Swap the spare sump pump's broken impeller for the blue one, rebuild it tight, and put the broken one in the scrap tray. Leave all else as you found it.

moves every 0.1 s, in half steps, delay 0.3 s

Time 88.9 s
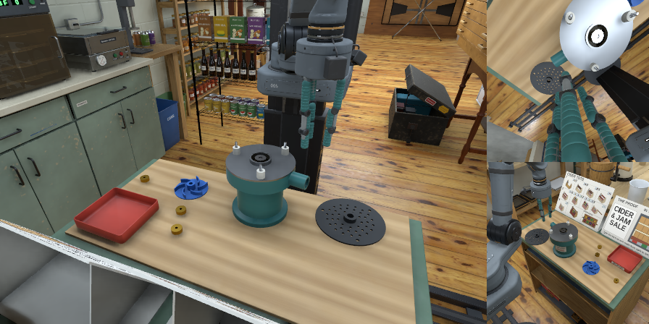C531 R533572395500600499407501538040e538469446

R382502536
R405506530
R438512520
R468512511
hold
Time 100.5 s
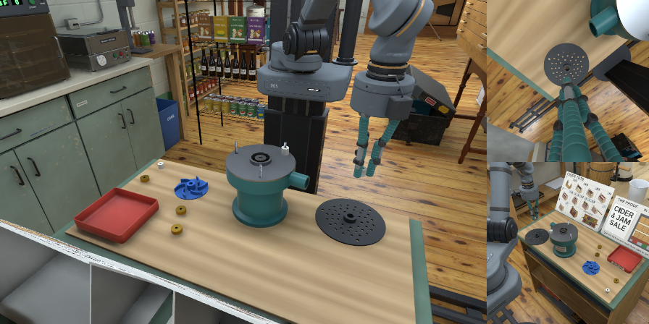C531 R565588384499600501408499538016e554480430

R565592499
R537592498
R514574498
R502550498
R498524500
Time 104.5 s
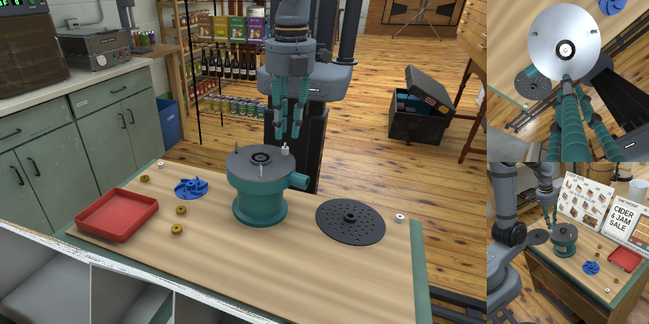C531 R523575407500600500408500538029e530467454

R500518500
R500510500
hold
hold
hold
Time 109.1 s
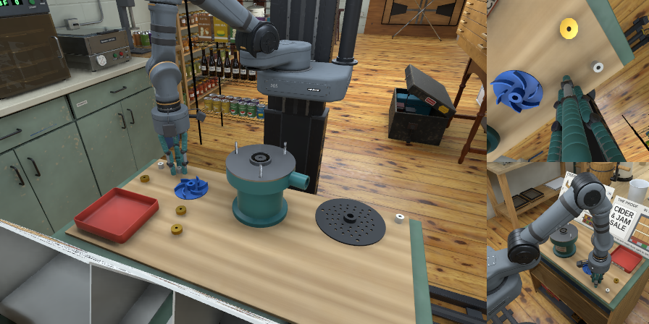C531 R448623443500600500407500538027e463492453

hold
hold
hold
R500492498
R500472498
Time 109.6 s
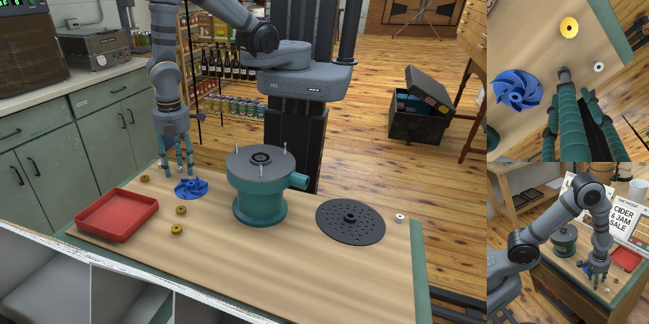C531 R448623443500600500407500537060e463492453

R503446496
R509422493
R525406482
R547400466
R565400453
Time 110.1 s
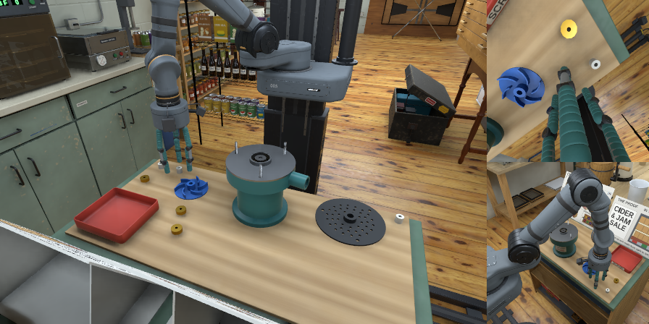C531 R448617443500600500407500538061e466488455

R574402446
R579406443
R581412441
R586424436
R596442429
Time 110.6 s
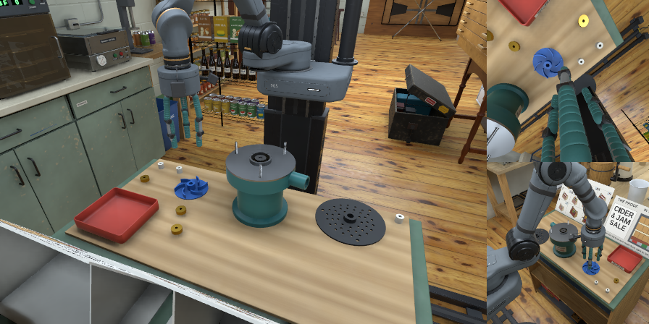C531 R461590433499600500407499538061e490472460

R604464425
R609484422
R605496423
R596502429
R577506444
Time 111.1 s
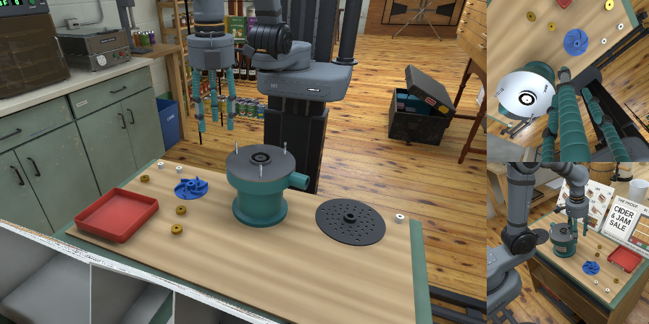C531 R485572416499600500407499538061e510467460

R551512464
R525510482
R509504493
R502500498
hold
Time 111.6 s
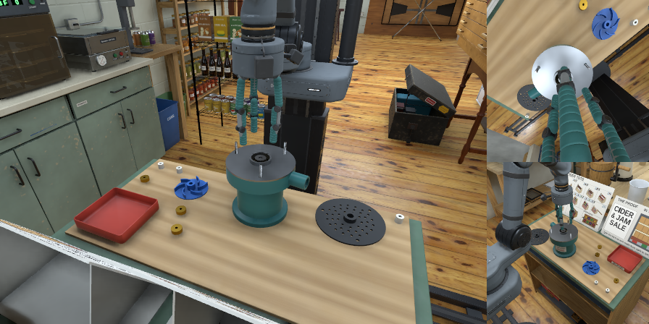C531 R507573400499600501407499538061e521469449

hold
R500524500
R500544500
R500548500
R500540500
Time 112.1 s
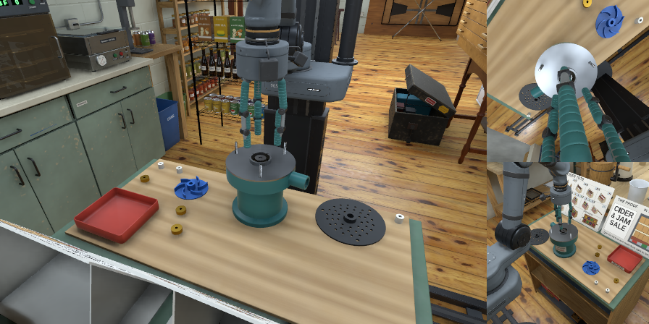C531 R508574399500600500407500538061e521470448

R500530502
R500520500
hold
R500502500
hold
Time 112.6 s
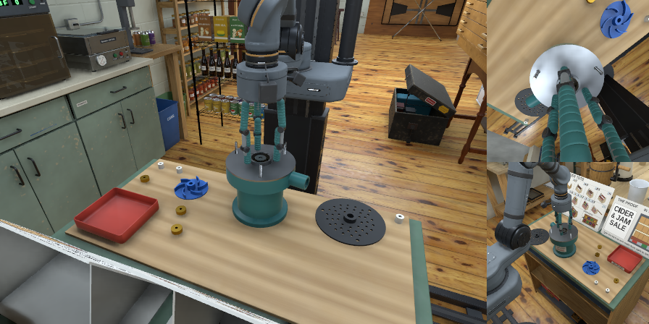C531 R508584399500600500407500538061e520472442

hold
R498500500500500500482
hold
hold
hold
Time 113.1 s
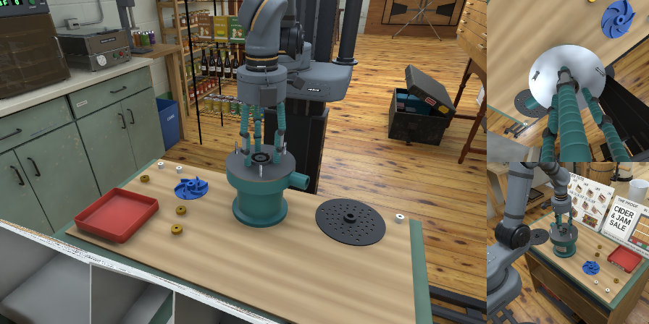C531 R508586399500600500407500538061e520473442

hold
hold
hold
R500500500500500500490
R500498500
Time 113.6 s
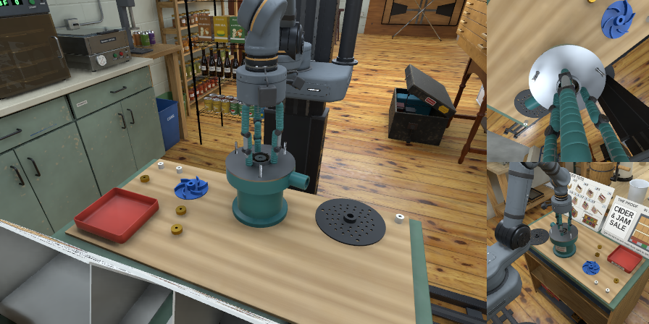C531 R508586399500600500407500538051e520473442

R500480500
R500460500
R500444500
R503440496
R516450468
R531468436
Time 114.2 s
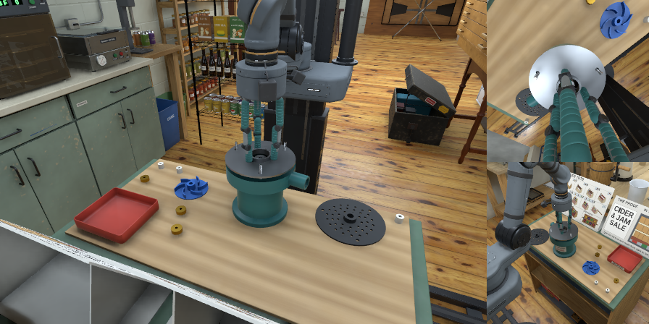C531 R508582399500600500407500538050e520471444

R545486406
R552496389
R555500384498500500500
R555506384
R551528391
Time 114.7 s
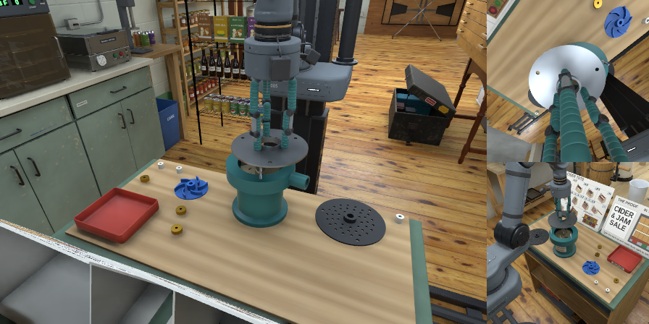C531 R514571387500600501407500538050e524473439

R545558404
R529590436
R512614468
R500624488
R499624496
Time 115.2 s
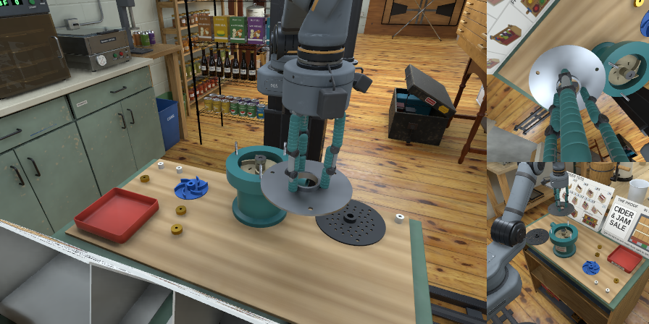C531 R528577358500600502407499538050e531493415

R498616498
R500604500
R500578502
R498550502
R496524499
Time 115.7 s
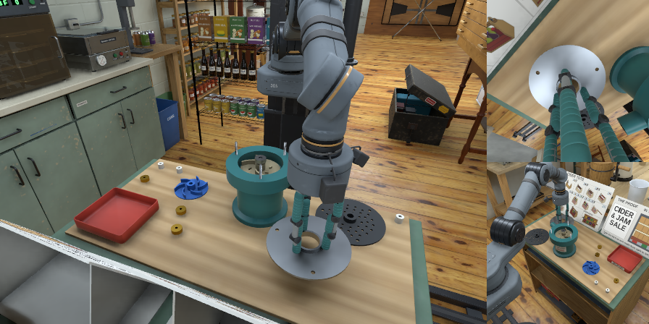C531 R530609354500600501407500538050e532509406

hold
hold
R498504502500500500511
hold
hold
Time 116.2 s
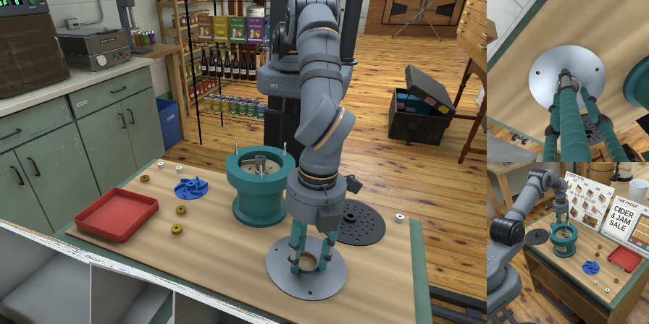C531 R530621354500600500407500538050e532516403

hold
R500498500
R500482500
R500462500
R500442500
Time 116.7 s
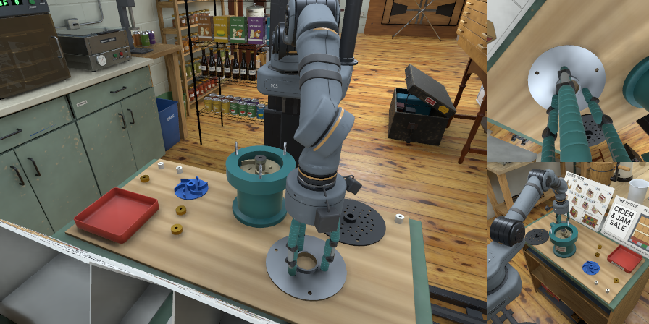C531 R530622354500600500407500537061e532516403

R497428504500508500500
R496414510500544500500
R493404517502584500500
R490400523502604498500
R489400527502608498500
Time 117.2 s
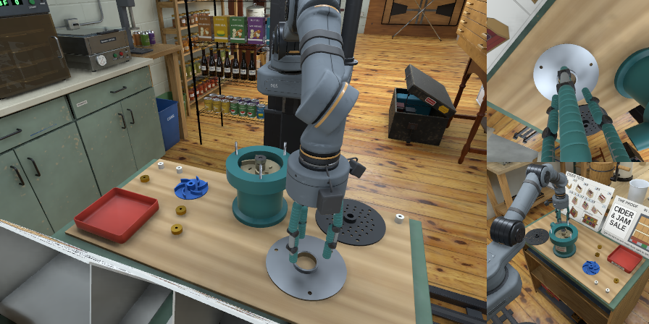C531 R530610354500600500408500540061e532508406

R484404534502608500500
R480410543502608500500
R473428560502608500500
R464450579504608499500
R458474590504608499500
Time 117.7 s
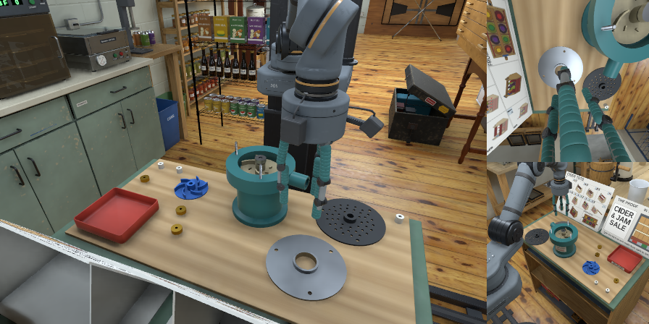C531 R527586359501600499464501593061e532491417

R455490594504606501500
R455500594504606501500
R458506592502608500500
R464514579502608500500
R471522562504606501500
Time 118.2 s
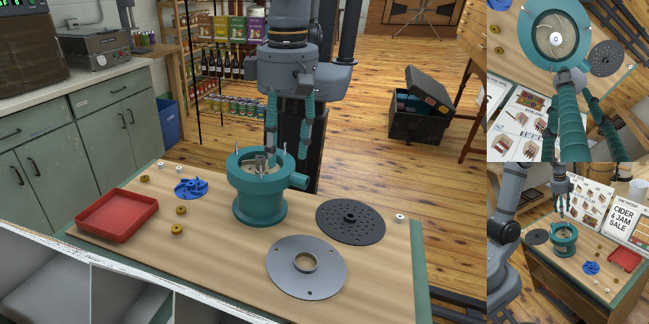C531 R517572381501600499567500574061e531476434

R484530534504606499500
R494530509502600500500
R500518500502562500500
R502506500502522500500
hold
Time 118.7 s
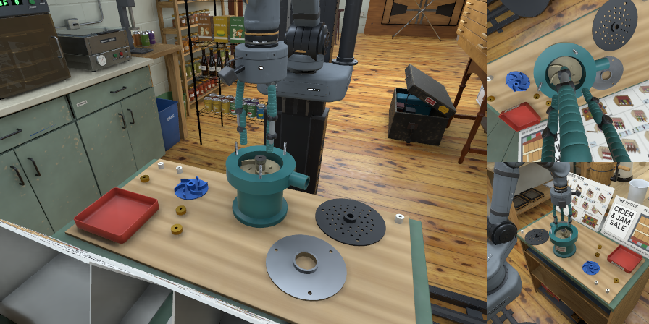C531 R508576399501600499599499483061e531472445

hold
R500516500500500500476
R500532502
R500536502
R500528500
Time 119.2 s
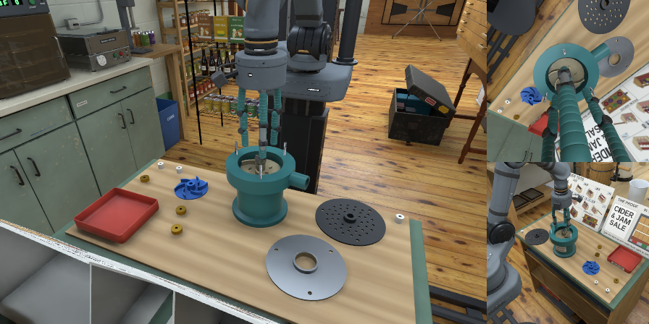C531 R508578399501600500590500456061e531473443

R500520500
R500514500
hold
hold
hold
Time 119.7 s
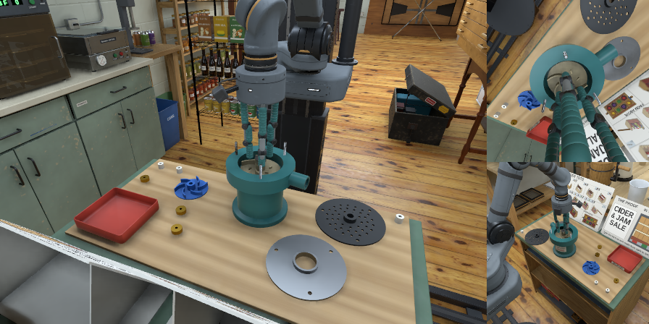C531 R508586399501600500590499456038e530475440

R500500500500496502480
R500500500500484502500
R500500500500446500500
R500500500500406500500
R498500500500386500500
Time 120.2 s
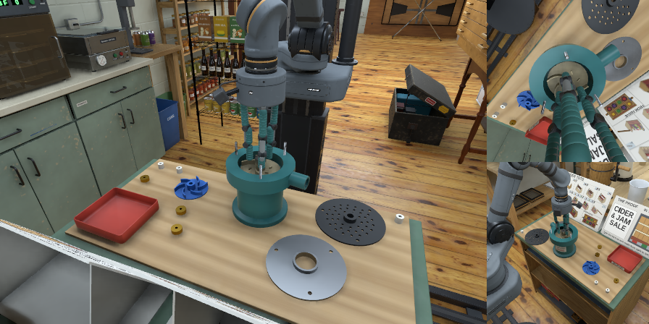C531 R508587399500600500591500459036e530475439

R498500500500382500500
R500500500500382500500
R500498500500382500490
R500498500500382500500
R500498500500382500500
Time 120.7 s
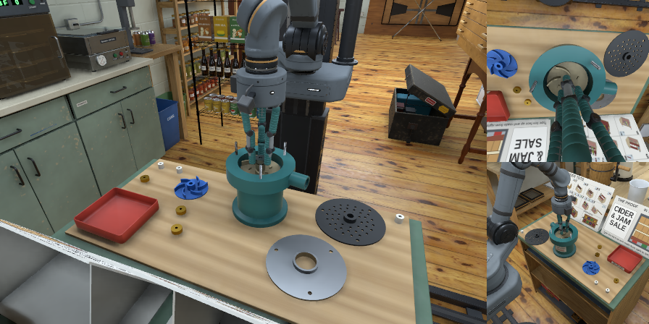C531 R508587399500600500588500547024e528474439

R500498500500382500500
R500498502500382500500
R500498502500382500500
R500498502500382500500
R500498502500382500500
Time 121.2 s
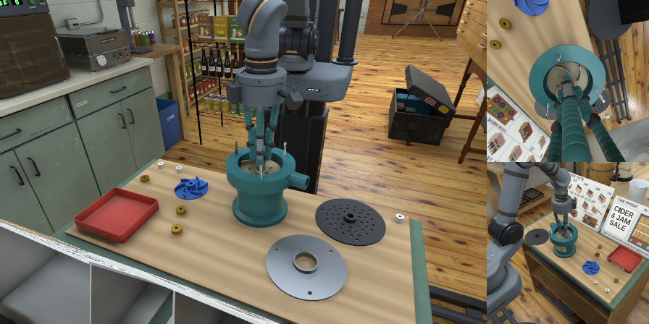C531 R508587399500600500498500600024e525473440

R500498502498382500500
R500498502498382500500
R500496502500382500500
R500496502500382500500
R500496502500382500500
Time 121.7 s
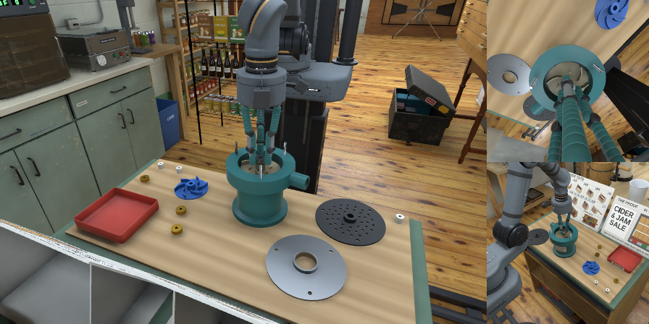C531 R508587399500600500410500543024e521473441

R500496502500382500500
R498496502500382500500
R498496502500384500500
R498496502500384500500
R498496502500382500500
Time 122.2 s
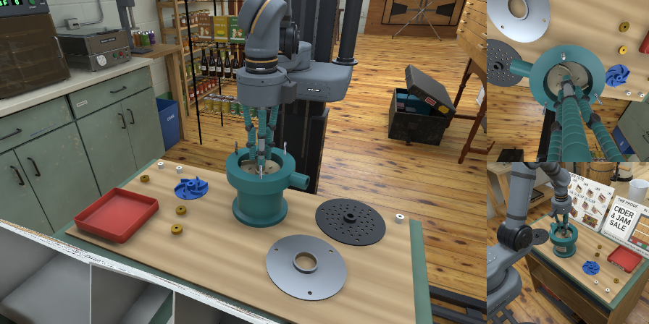C531 R508587399500600500421500439024e518473442

R498496502498382500500
R498496502498382500500
R498496502500382500500
R498496502500382502500
R498494502498390500500
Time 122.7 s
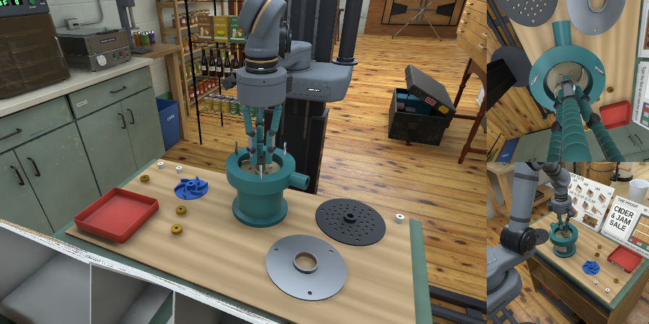C531 R508587399500600500518500402024e515474443

R498494502498432500500
R498496500498476502500
hold
hold
R498496500500504500510
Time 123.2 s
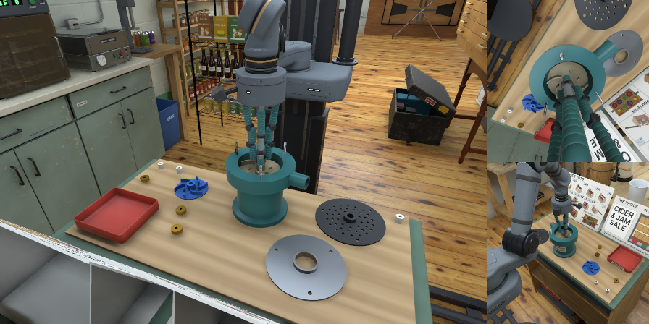C531 R508587399500600500586500449024e512474444

R498498500500514500509
R498498500500554502500
R502500500500596502500
R502502500500616500500e515494495
R500500500500618500500
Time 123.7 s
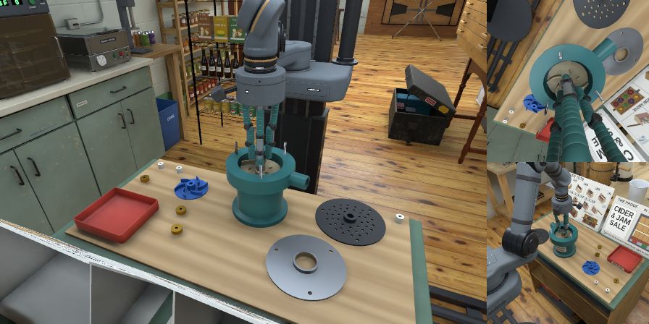C531 R508586399500600500581500442032e512474444

R500500500500620500500
R500500500500620500500
R500500502500618500500
R500500500502618500500
R500500500502620500500
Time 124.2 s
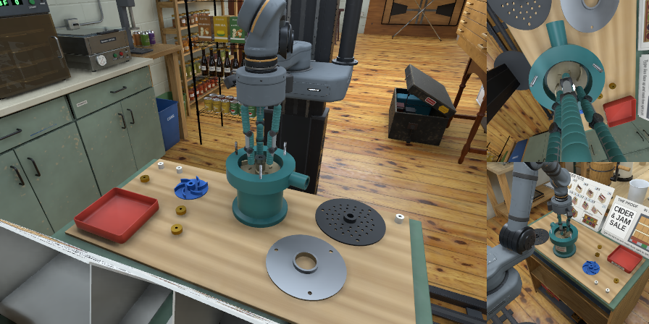C531 R508586399500600500487500401033e515473443

R500502500500620500500
R500500500500618500500
R500500500500618500500
R500500500500618500500
R500500500500618500500
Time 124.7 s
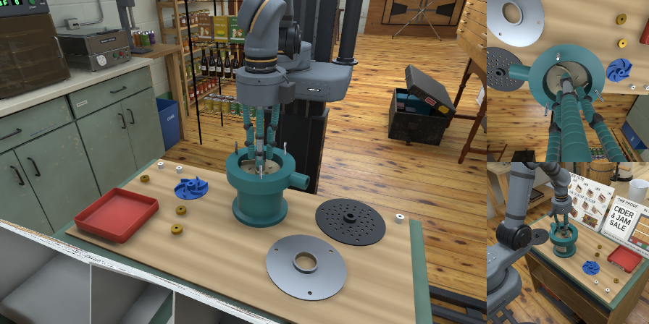C531 R508587399500600500405500468033e518473442

R500500500500618500500
R502500500500620500500
R502500498502620500500
R500500498502618500500
R498500500500618500500
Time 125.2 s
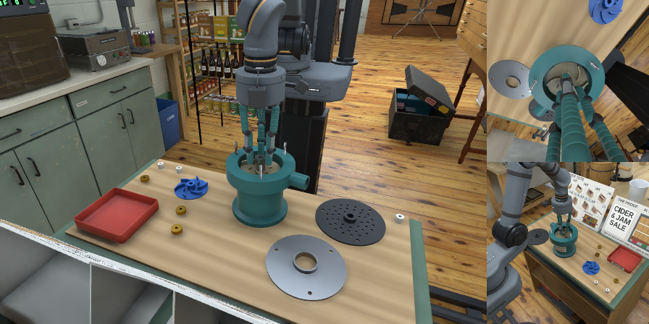C531 R508586399500600500429501570033e521473441

R500500502500610502500
R502500502500570502500
hold
hold
hold
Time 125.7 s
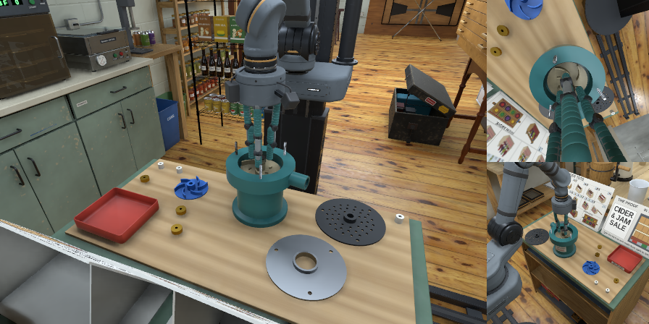C531 R508586399500600500525500597033e525473440

R500500500500496500484
R500500498500486500500
R500500498500446500500
R498500500500404500500
R498498502500384500500
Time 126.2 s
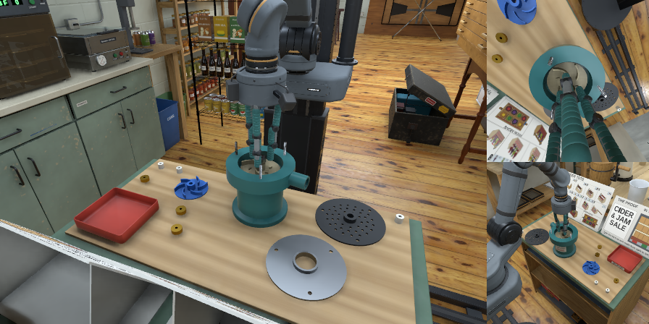C531 R508587399500600500527500596033e526473440

R500498502500382500500
R500500500500382500500
R500500502502382498500
R498500502502382498500
R498500502500382500500
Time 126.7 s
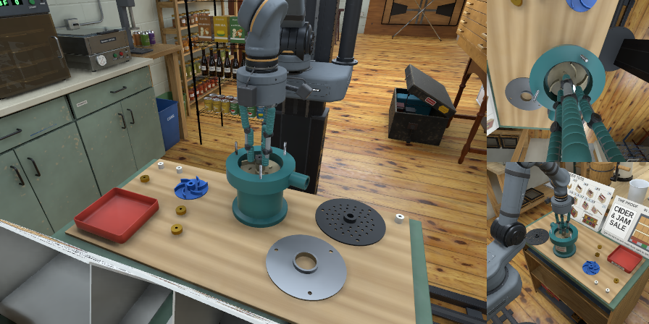C531 R508586399499600499440500580026e523473441

R498500502500382500500
R498498502500380500490
R498498502500380500500
R498498502500382500500
R498498502500382500500
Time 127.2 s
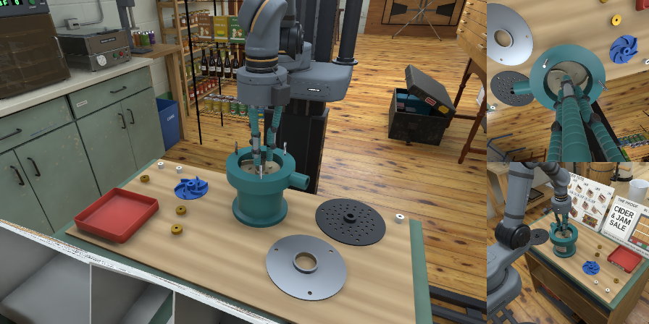C531 R508586399500600500400500493024e519473441

R498498502500382500500
R498498502500380500500
R498498500500380500500
R498498500498382500500
R498496500498382500500
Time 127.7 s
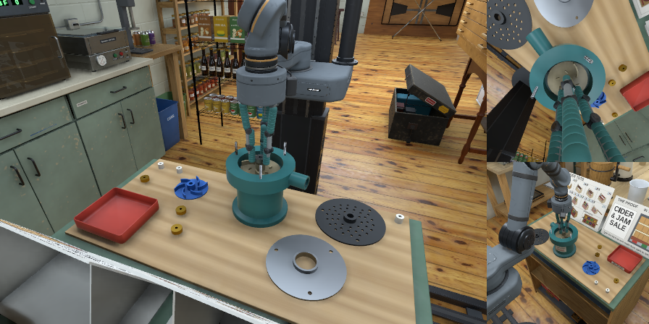C531 R508586399500600500473500404024e516473443

R500496500498382502500
R500496500498388502500
R500496500500430500500
R500496500500476500500
hold
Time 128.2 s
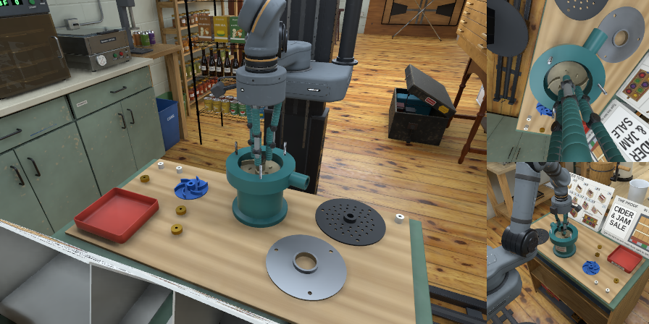C531 R508586399500600500566500425024e513474444

hold
R500498500500504500510
R500500500500514500509
R500500500500554500500
R500502502500596500500
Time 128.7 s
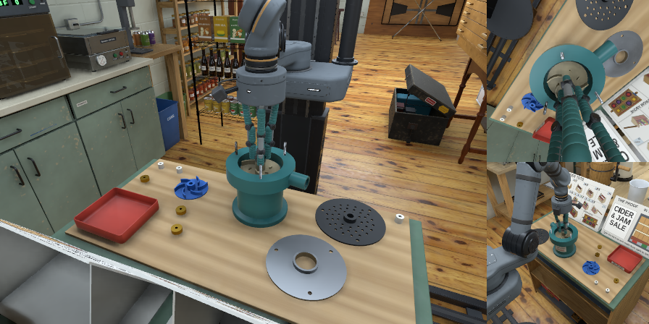C531 R508586399500600500586500449024e513474444

R500500502500614500500
R500500500500618500500
R500500500500620500500
R500502500502620500500e517496493
R500500500502618500500
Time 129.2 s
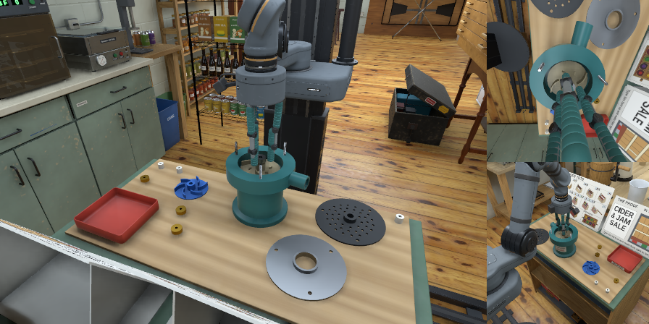C531 R508586399500600500532500405033e514474444

R502500500500618500500
R500500500500618500500
R500500500500618500500
R500500500502620500500
R500500500502620500500
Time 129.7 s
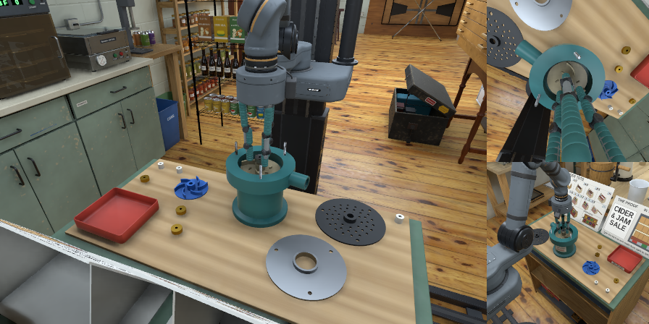C531 R508586399500600500429500430033e517473442

R500500500500618500500
R500500500500618500500
R500500500500618500500
R500502498500618500500
R500502500500618502500
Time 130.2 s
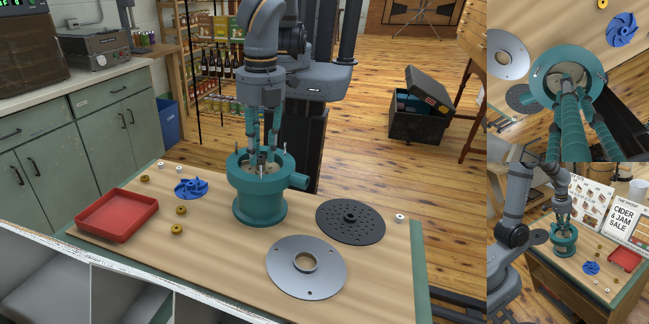C531 R508586399501600500405501533033e520473441

R500500500502620502500
R502498500502620500500
R500500500500610500500
R500500500500568500500
R500500500500524500500
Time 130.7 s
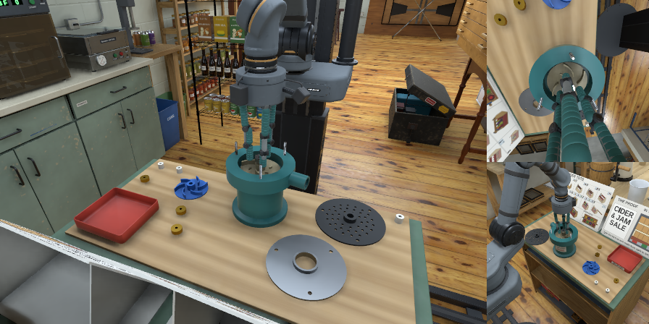C531 R508586399500600500488500599033e524473440

R500500500500504502500
hold
hold
R500500500500496500484
R500500500500484500500
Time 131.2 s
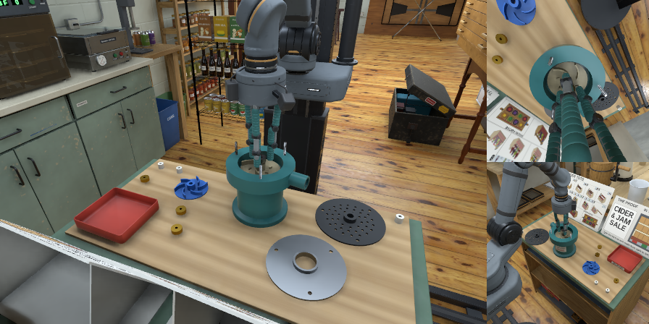C531 R508586399500600500530500595033e525473440

R500500500500446500500
R500498500500404500500
R498498500500384500500
R498498500500382500500
R498498500500382500500
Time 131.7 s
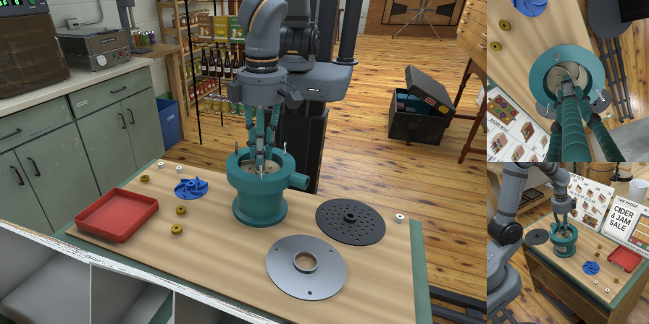C531 R508586399500600500502500600025e525473440

R498498500500380500490
R500498500500380500500
R500498500500382500500
R500498500500382500500
R500496500500380500500
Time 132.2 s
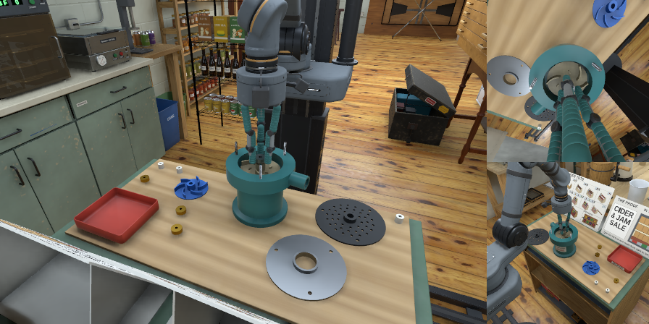C531 R508586399500600500417500556024e522473441

R500496500500380500500
R500496502500382500500
R500496502500382500500
R500496502500380500500
R500496502500380500500
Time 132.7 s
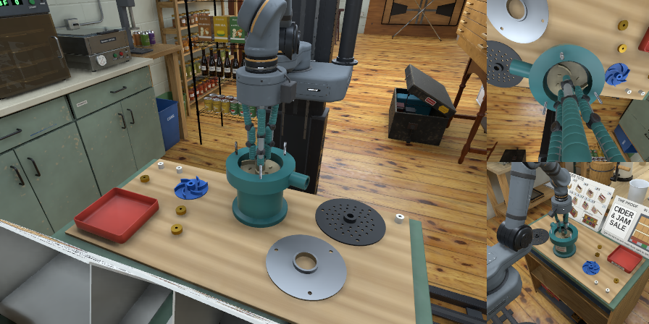C531 R508586399500600500413500450024e518473442

R500496502500382500500
R500494502498382500500
R500494502498382500500
R500494502500382500500
R500494502500388500500
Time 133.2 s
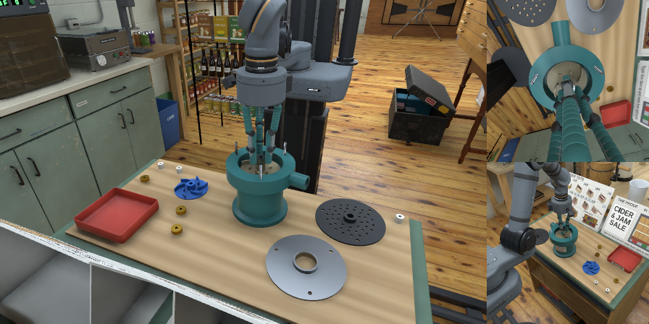C531 R508586399500600500517500401024e515473443

R500494502500430500500
R500494502500476500500
hold
hold
R500496502500502500510
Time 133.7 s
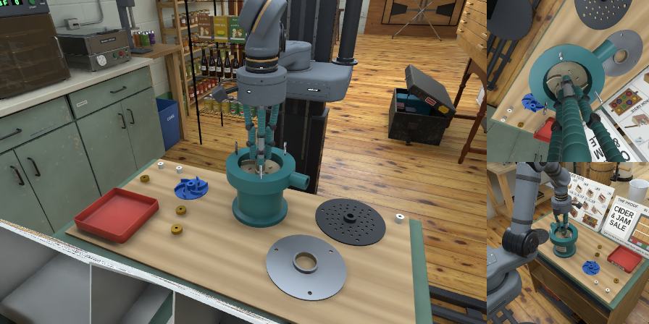C531 R508586399500600500586500449024e513474444

R500498502500514500509
R500498502500554500500
R498500502500596500500
R500502500500616500500
R500500500500618500500
R500500500500618500500
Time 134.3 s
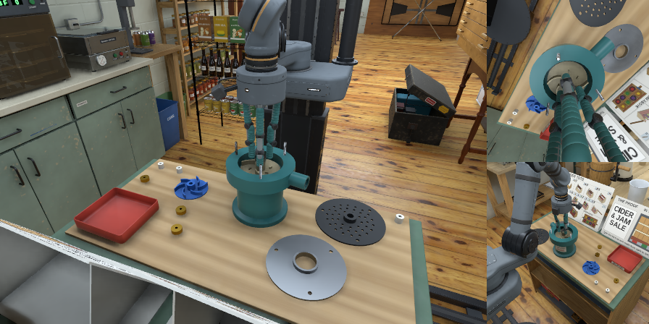C531 R508586399500600500576500435033e513474444

R500500500502620500500e517496493
R500500500502620500500
R502500500500618500500
R500500500500618500500
R500500502500618500500
